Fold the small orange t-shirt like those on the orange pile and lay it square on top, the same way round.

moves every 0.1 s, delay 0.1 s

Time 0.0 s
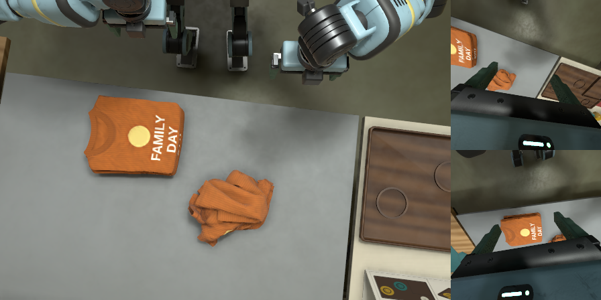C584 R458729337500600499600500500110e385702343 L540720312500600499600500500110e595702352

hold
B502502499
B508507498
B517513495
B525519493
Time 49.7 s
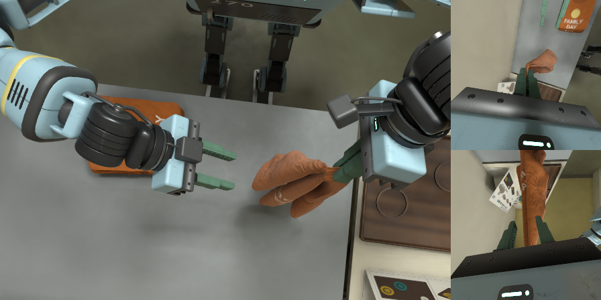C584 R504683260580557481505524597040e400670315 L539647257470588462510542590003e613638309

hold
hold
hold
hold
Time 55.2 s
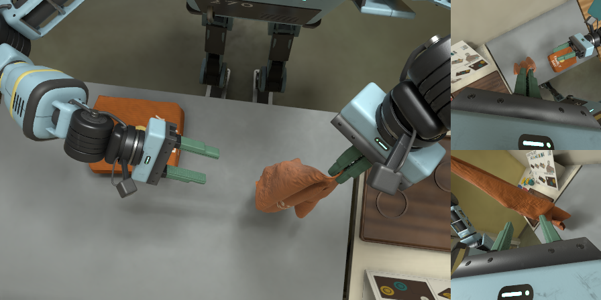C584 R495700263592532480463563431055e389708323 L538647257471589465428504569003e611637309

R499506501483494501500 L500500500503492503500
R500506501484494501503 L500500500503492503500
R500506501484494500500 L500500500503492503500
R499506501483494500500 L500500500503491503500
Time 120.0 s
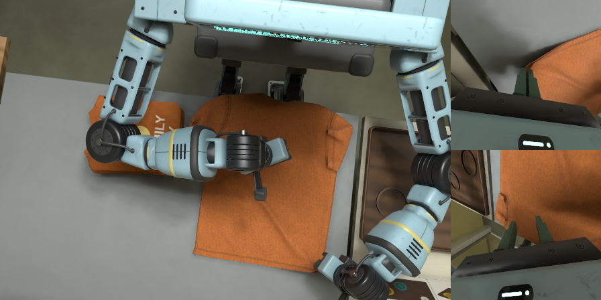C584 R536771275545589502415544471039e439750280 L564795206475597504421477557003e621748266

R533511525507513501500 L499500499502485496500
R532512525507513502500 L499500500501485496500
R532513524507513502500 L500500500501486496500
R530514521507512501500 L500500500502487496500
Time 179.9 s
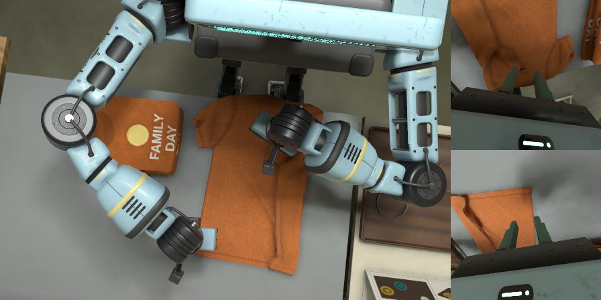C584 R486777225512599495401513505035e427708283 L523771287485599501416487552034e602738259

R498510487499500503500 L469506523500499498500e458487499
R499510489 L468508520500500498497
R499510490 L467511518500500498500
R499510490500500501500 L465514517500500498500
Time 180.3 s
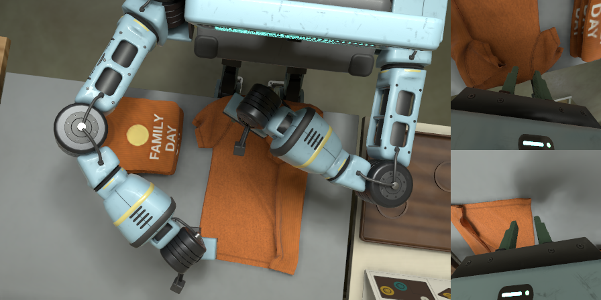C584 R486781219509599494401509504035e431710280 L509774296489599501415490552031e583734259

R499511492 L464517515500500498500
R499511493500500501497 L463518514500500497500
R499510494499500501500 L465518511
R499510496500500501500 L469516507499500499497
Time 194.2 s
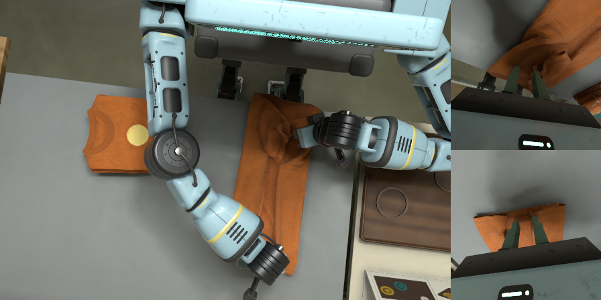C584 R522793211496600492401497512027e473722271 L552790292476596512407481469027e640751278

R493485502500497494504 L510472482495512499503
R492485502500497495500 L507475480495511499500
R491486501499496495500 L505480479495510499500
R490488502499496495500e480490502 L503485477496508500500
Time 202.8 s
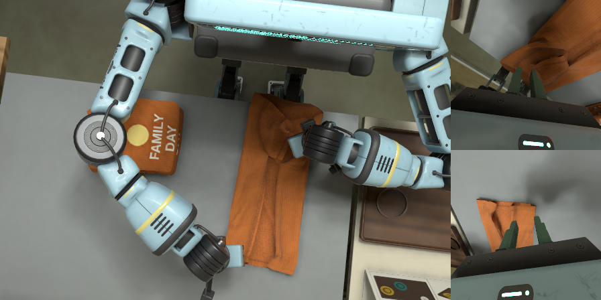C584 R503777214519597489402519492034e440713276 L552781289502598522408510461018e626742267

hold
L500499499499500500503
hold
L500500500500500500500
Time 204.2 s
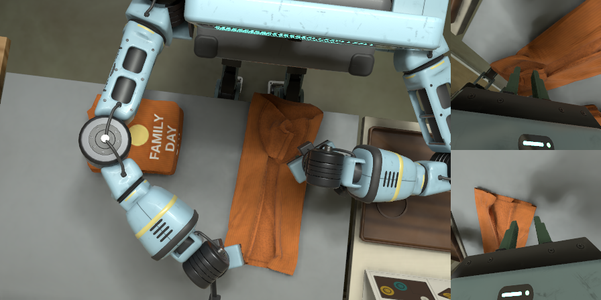C584 R503777214520598496406518471034e443715275 L551780275498598521417510446024e627740267

R500502499501485501500 L498499468500488500500e501495499
R500502499502485501500 L497499469500489500500e499494498
R500502499502485502500 L497500469500489500500
R500503498501486502497 L497500468500489500503
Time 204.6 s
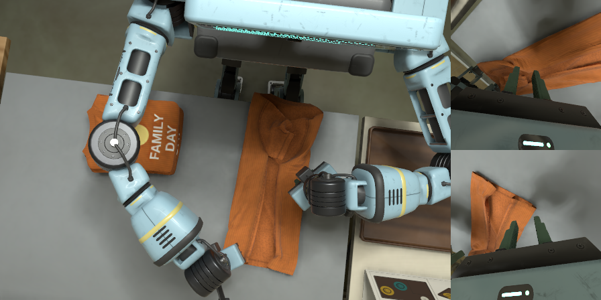C584 R503778213518598502415517451034e447717274 L550779261494597522427511432027e627738266

R500503498501486501497 L498500468500488501500
R500502499501485501500 L498500469500488500500
R500502499501485500500 L498501469500489499500
R500503498500486499500 L497501468500490498500
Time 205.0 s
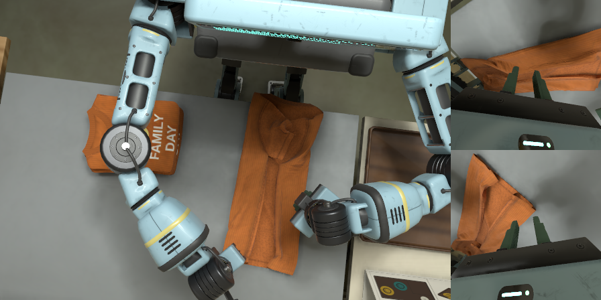C584 R503779213514599508427516433031e452718272 L550779247490597521441511420030e625737265

R500504498500486498500 L497502468500489498500
R501504498500485498500 L496503468501489498500
R502504498500485498500 L496504468501489498500
R502504498500485498500 L496505468500489498500
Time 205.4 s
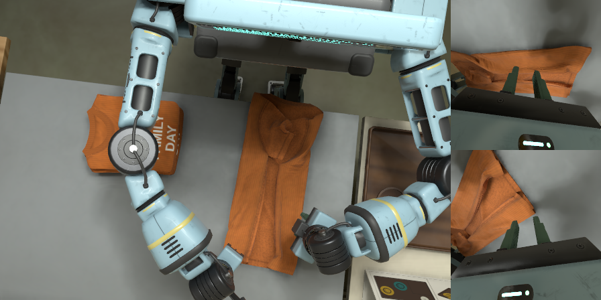C584 R504780212515598511445518419031e456721272 L549780233490597521455514412030e618736262

R501505498500486498500 L495506468500489497500
R501505498500486498500 L495506468501489497500
R501505497500485498500 L494506468501489498500
R502506497500485498500 L494507468500489498500
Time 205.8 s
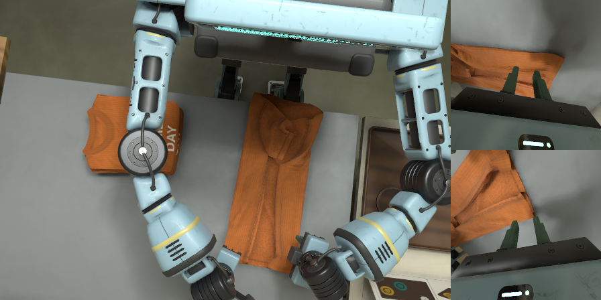C584 R504782211515598515464519409031e460723271 L547782219490597521471517406030e608735260

R502506498500487498500 L495507470500490498500
R502504499499489498500 L495506474500492498500
R501503499499492499500 L496504481500494499500
R500502499500494499500 L497503487500496499500
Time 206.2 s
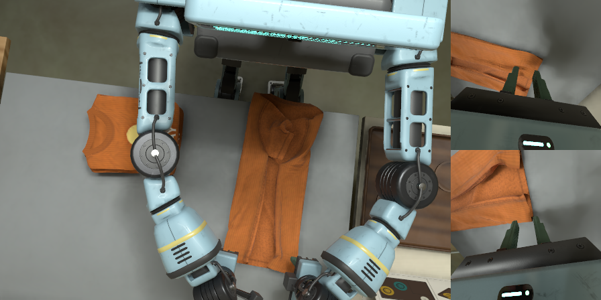C584 R505785210514597517484520403031e465726271 L545785206490597521485519403030e593733258

L499502493
L500500498499499500500
hold
hold
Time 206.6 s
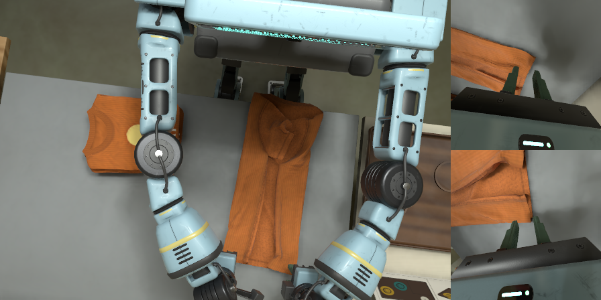C584 R505785210514597518490520402031e467726271 L544786203490597521489520402030e588732258

R501503500 L499503500
R501506500499500500500 L499506500
R501510501 L499510501499500500500
R500512501498500500503 L499512501498500500503
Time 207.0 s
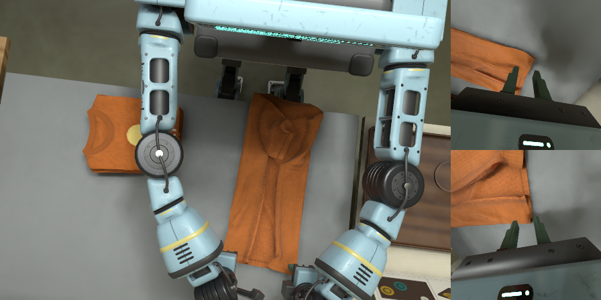C584 R506786210514597518490519402031e466727271 L544787203490597520490519402030e588733258

R501515502498500501500 L499515501498500500500
R501516502498500501500 L498517501498500500500
R502516501498500500500 L499516501498500500500
R501514501498500500500 L499513500498500500500
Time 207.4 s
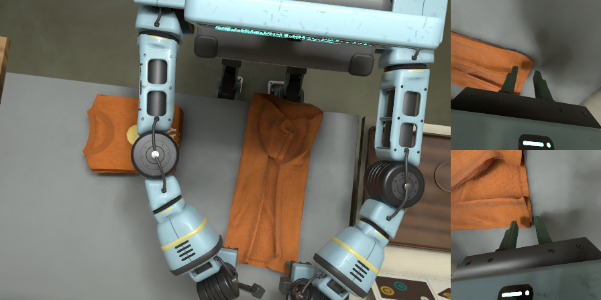C584 R506793211513598515490516402034e464729271 L543794203490598517490516402033e590736259

R501510501 L499511500
R500506500499500500500 L499507501499500500500
R500503500 L500503500
L500501500
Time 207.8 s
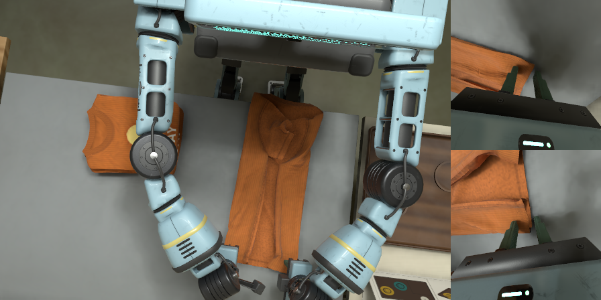C584 R506797211513598513490514402034e463731271 L543798203490598515490514402033e591739259

hold
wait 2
R500501500 L500501500
R500502500 L500502500
R501503501 L500503501
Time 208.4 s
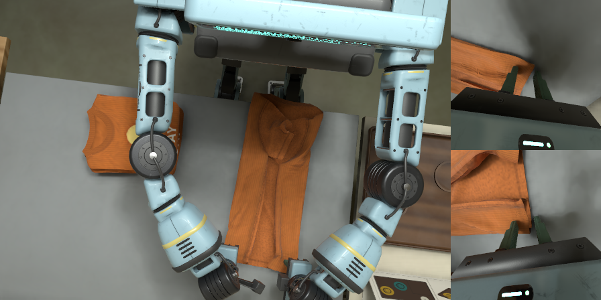C584 R506798211514598513490514402034e463732271 L543799203490598515490514402033e591739259

L500503501
R500502500 L500502500
R500502500 L500502500
R500503500 L499503500
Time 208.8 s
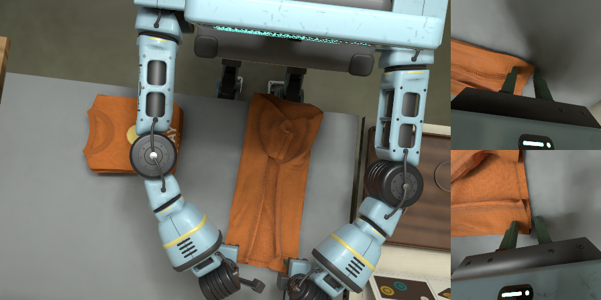C584 R506799211513598513490514402034e463732271 L543800203490598515490514402033e591739259

R501503501500500500495 L500503501500500500495
R501503502 L500503502
R501502503500500500493 L500503503500500500490
R501502504 L500503503
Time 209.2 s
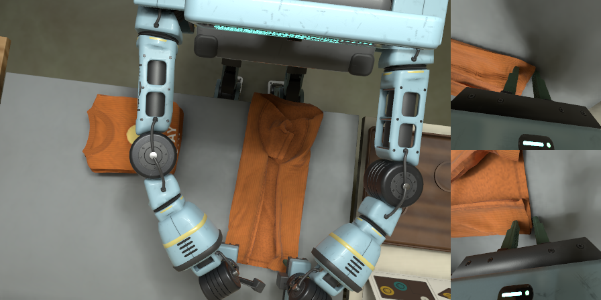C584 R507799211513598512490513401029e463732271 L543800204490598515490514401029e591740259

R501501505501500500492 L500502504501500500492
R501502505 L500502505
R500501504501500500495 L501502504500500500496
R500501504 L501502503
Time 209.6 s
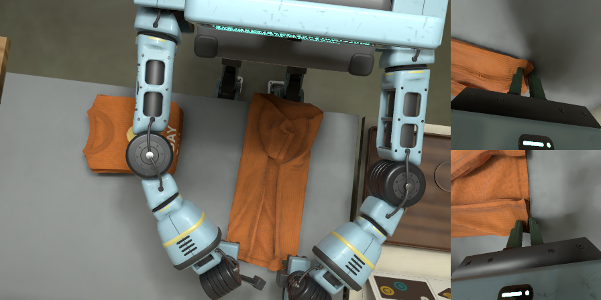C584 R507799213513598512490514401016e461732271 L543801205490598515490514402015e593740259

R500501503500500500495 L501502503500500500494
R500502503500500500495 L501502503501500500494
R500502503500500500500 L501502503
L501502502
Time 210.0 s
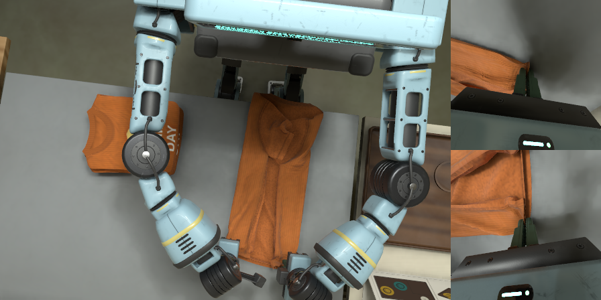C584 R507799214513598513490514402004e459732272 L543800207490598515489514402004e595741259

R500502501
hold
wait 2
R500498501 L501499501
R500494502 L501494503
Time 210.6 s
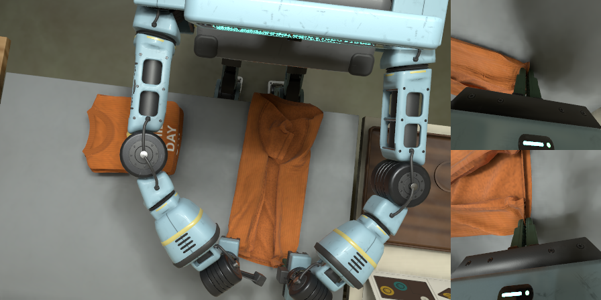C584 R507799215513598513490514402004e458732272 L543800207490598515489514402004e595741259

R500488504 L502488505
R501484506 L502483506499499500500
R502481509498500500500 L502480509498499501500
R502480512497500500500 L502480512498500501500
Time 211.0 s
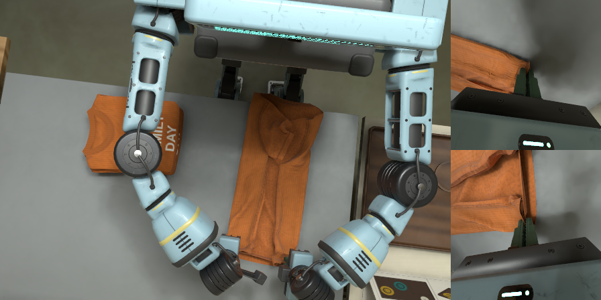C584 R507795217513598512490514401004e455729272 L544796209490598515490514401004e599739259

R502480514497500500500 L503481515498500500500
R502481515498500500500 L503481517497500500500
R503481516498500500500 L504481518497500500500
R503482517497500500500 L504482518497500500500
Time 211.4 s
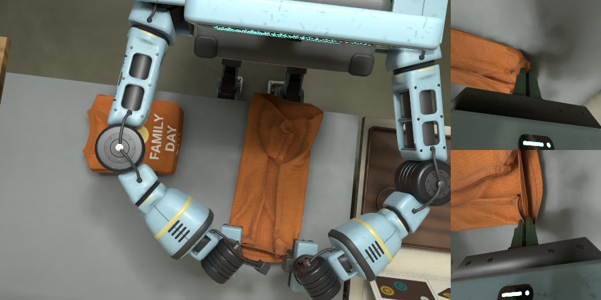C584 R508786223513599508490509401004e447723273 L544787215489599510490509401004e608737260

R503483518496500500500 L503483518497500501500
R503483517496500501500 L503483518496500501500
R503483517496500501500 L503483518495500501500
R503483517495500500500 L503484517496500500500
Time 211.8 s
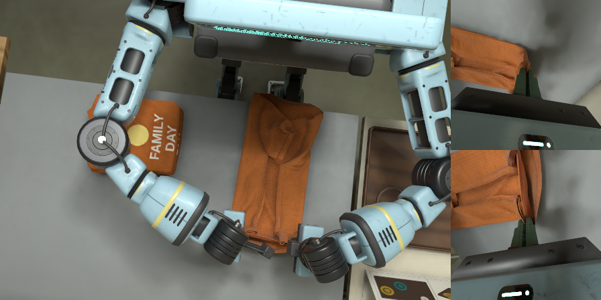C584 R509778230512599502489503401004e441717275 L546779223488599504490503401004e617734262

R503485516496500500500 L503486516496500500500
R502488514496500500500 L502488515496501500500
R502491510 L502492511
R501494507499500501500 L502495508499500500500
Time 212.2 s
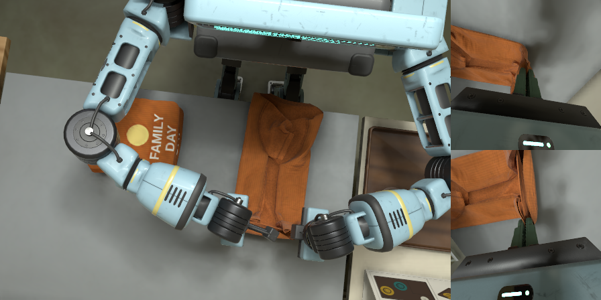C584 R511772237512599495489496401004e436712278 L547773230488599497490496401004e622732263

R501498504499500501500 L501497504
R500499501
hold
hold
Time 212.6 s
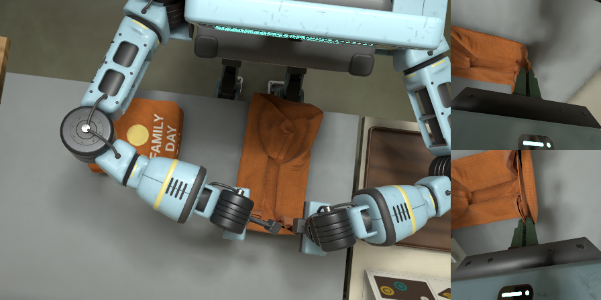C584 R511770239511599493489494401004e436711278 L547771232488599496490495401004e624731264

hold
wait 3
R501498503499500500500 L501498502498501500500
R501496506497500500500 L502496506496502500500
R502492509495500500500e495489504 L502492510494504500500
